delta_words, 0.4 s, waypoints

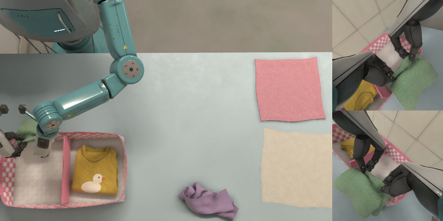R -503 1161 167, 18 95 26, 25 21 -94, 3, tips 17 37 125, 21 54 126, 5 55 124. L -420 1163 168, -18 95 26, 23 -21 95, 0, tips 16 -36 125, 22 -50 126, 4 -52 124. Base. Camera 2042, 0 97 23, 100 0 0

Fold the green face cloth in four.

R left 1 down 13 near 15 tipaway 0 close 3t503532484i498478489m500491496 L right 2 down 12 near 16 tipaway 0 close 1t503466484i495523488m501508496 B500500500
